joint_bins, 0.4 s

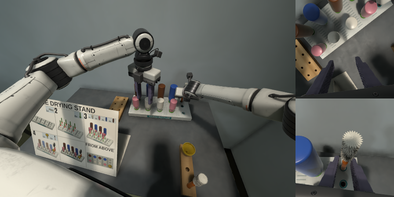R joints 89 2 -121 56 -114 41 -109, 713 -16 72, 64 7 -77, 12 -99 0, 32. L joints 84 35 -73 93 86 -103 42, 491 170 198, 0 0 -100, -26 -97 0, 58. Torso joints 386. Base. Head 20 44. Camera 147 28 559, 67 25 -70, 34 -94 0

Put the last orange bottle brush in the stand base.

155 146 129 186 114 152 168 63 128 128 128 128 128 128 128 115 128 128 128 128 128 128
